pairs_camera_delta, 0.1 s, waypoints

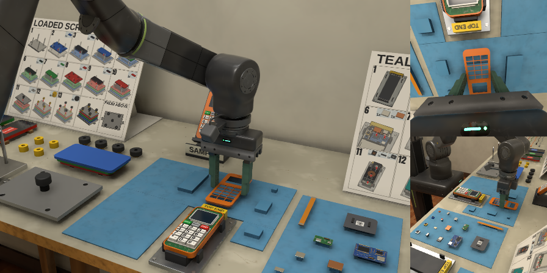R 50 97 866, -1 92 40, -90 -18 40, 56. Camera 454, 1 -92 -40

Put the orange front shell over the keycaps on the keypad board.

position x=+0 y=+0 z=-1 rotation rx=+0.1 ry=-0.3 rz=-0.5 grip=-10
